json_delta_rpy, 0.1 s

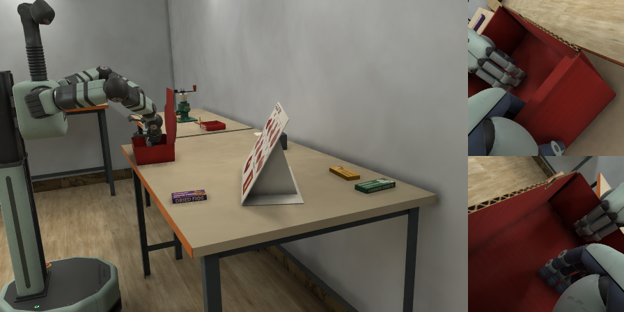R 476 -36 14, 0 1 -100, 1 100 1, 50, tips 13 8 104, 18 70 105, 4 71 105, -11 71 102. L 478 137 28, 0 11 -99, 1 99 11, 4, tips 12 -32 103, 14 -48 104, 4 -49 103, -11 -50 101. Base. Camera 279 -1932 470, 29 93 -25, 95 -31 -5

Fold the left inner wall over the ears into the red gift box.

{"right": {"grip": 0.43}, "left": {"position": {"x": -0.1, "y": -0.7, "z": -2.9}, "rotation": {"roll": -3.7, "pitch": -0.2, "yaw": 0.0}, "grip": 0.00, "thumb": {"thumb_x": 0.0, "thumb_y": 4.0, "thumb_z": 3.0}, "index": {"index_x": 0.0, "index_y": -2.0, "index_z": 1.0}, "middle": {"middle_x": 0.0, "middle_y": -1.7, "middle_z": 1.3}}}
